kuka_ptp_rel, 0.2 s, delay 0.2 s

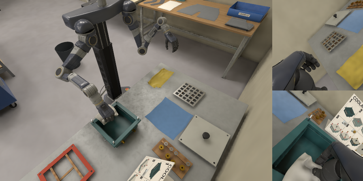R joints 84 60 -84 88 60 -58 1, 501 -430 91, 0 0 -100, 100 1 0, 0, tips 13 37 124, 17 51 125, 5 51 125, -12 47 122, -27 49 109. L joints 22 25 13 120 26 -108 -29, 440 315 201, 14 -2 -99, -98 17 -14, 55, tips 15 -12 124, 21 -82 126, 4 -82 126, -13 -83 122, -27 -84 109. Torso joints 647. Base. Camera 976 -631 916, -47 44 -76, 73 68 -5

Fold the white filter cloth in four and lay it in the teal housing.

R: PTP_REL {A1 -3.03, A2 -0.34, A3 0.43, A4 -3.93, A5 -0.01, A6 1.06, A7 -0.53}
L: GRIP(55.5)
